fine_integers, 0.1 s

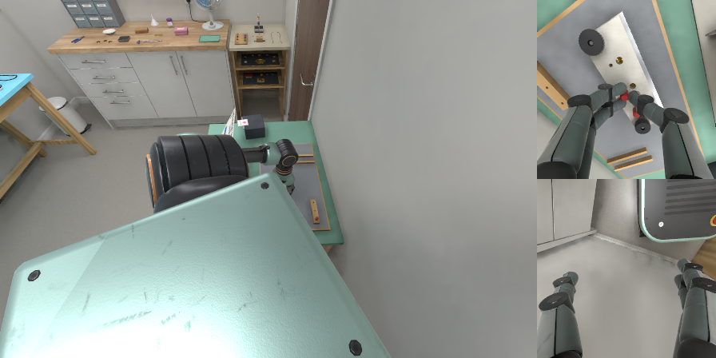R 184 -265 627, 3 -4 -100, 2 100 -4, 126, tips 0 -75 146, 12 74 147, -12 74 147. L 332 465 949, 0 0 -100, -58 82 0, 1, tips 0 11 145, 12 -8 146, -12 -7 147. Base. Head 65 54. Camera 83 68 1682, 25 53 -81, 90 -43 0
18419,-26549,62747,312,31089,-567,12610,0,-7490,14558,1151,7365,14673,-1152,7365,14673,33204,46509,94866,-9533,29913,-24,104,0,1056,14515,1151,-781,14637,-1152,-736,14702,0,0,0,11292,9426

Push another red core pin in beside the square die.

18411,-26563,62739,312,31089,-567,12610,0,-7487,14560,1151,7360,14675,-1152,7360,14675,33189,46446,94242,-9561,29996,362,0,0,726,14387,1151,-535,14530,-1152,-341,14576,9,6,0,11290,9426
